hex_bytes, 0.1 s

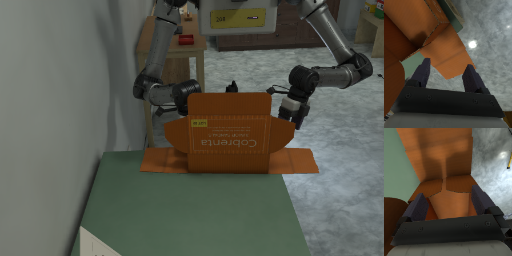R -35 691 1054, 1 100 1, 4 -1 100, 93. L 308 670 1071, -22 97 -13, 76 26 60, 70. Base. Camera 783, -2 53 85, 100 4 0

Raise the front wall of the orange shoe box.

8008008008008008000007378D382A80B775977425800800800
